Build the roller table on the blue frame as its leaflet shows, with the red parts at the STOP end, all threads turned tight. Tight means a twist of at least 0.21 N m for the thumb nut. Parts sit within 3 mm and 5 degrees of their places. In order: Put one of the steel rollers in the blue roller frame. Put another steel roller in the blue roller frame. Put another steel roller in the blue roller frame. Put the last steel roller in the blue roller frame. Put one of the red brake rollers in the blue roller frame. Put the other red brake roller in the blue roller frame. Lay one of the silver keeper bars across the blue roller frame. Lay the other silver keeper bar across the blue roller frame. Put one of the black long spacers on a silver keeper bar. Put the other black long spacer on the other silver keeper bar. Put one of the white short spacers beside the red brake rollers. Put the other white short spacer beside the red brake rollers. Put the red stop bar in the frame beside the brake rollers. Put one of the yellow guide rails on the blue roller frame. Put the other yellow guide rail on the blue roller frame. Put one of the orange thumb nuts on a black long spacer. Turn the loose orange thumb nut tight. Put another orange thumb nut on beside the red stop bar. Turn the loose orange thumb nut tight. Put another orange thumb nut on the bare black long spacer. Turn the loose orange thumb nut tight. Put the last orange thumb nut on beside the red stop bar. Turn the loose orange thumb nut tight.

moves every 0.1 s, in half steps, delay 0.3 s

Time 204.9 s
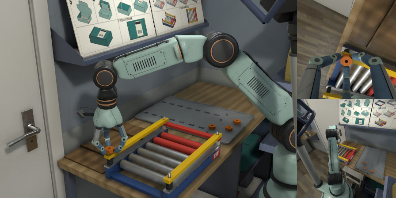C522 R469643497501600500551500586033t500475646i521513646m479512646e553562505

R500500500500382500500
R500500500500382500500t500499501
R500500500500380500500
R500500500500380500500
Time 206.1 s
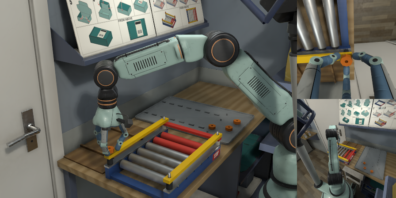C522 R469643497500600499410500456036t500474647i522513646m478513647e554562505

R500500500500382500500
R500500500502382500500
R500500500502382500500
R500500500500380500500
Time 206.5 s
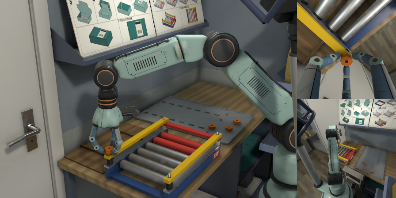C522 R469643497500600499490499400036t500474647i522513646m478513647e554562505

R500500500500382500500t500506500i497498501m505497500
R500500500500382500500
R500500500500388500500t500506500i496498501
R500500500500432500500t500502499i499499499m502499499
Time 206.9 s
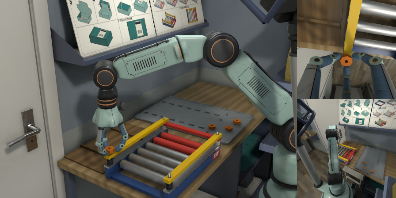C522 R469643498501600499571499430036t500474647i522513646m478513647e553562505

R500500500500476500500t500505498i495497497m507497497
R500500500t500508496i491494495m511495495
Ri492495497m509496496
R500500500500508500500i493495497
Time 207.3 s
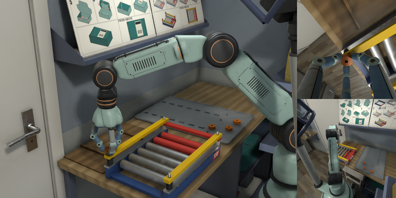C522 R469643498501600499599499486028t500478647i520512647m481511647e553562505

R500498500500548500500
R500498500500594500500m508495496
R502500500500616500500
R502500500500618500500i491496496m508493496
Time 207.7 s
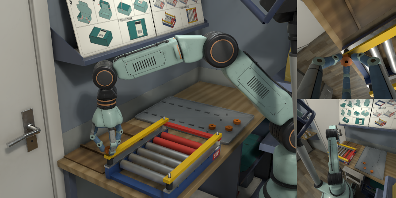C522 R469643497501600499598499479026t500479646i519511646m482511646e553562505

R500498500500618500500t500509496i490495495m510492495
R500498500500620500500t500510496i488495495m511492494
R502500500500618500500
R502498500500618500500
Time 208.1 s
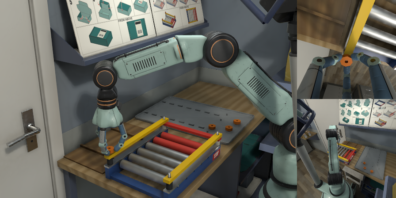C522 R469643497501600499559499419026t500479646i519510646m483511646e553562505

R502498500500618500500i489494495
R502500500500618500500
R502498500500618500500
R500498500500618500500
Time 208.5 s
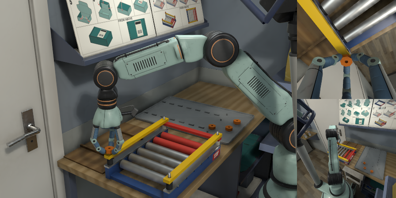C522 R469643497500600500474500404025t500480646i518511646m483511646e554562505

R500500500498618500500
R502498500498618500500
R502498500500620500500
R500500500500618500500
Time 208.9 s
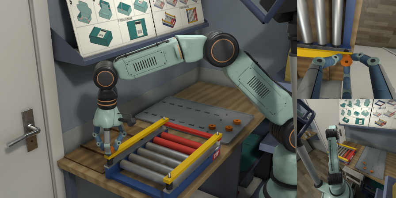C522 R469643497500600500405500469025t500480646i518511646m483511646e554562505

R500500500500618500500m510490494
R500498500500618500500
R500498500500618500500
R502500500500618500500
